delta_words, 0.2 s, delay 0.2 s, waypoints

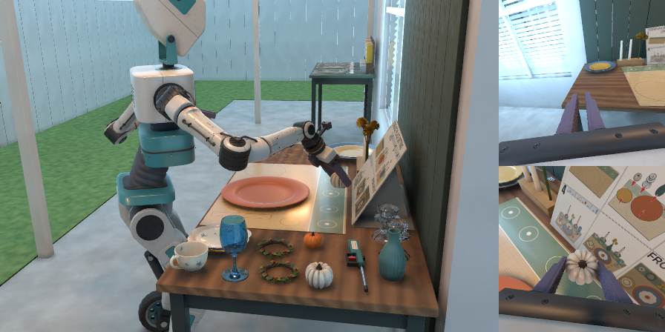R 311 596 1666, 55 78 30, 47 0 -88, 67. L -187 500 2366, 96 27 4, 5 0 -100, 16. Base. Camera 679, -1 31 95, 100 3 0

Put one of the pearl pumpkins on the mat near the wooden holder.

R right 20 down 3 away 100 ccw 8 close 6 L away 1 tipaway 0 B500500500
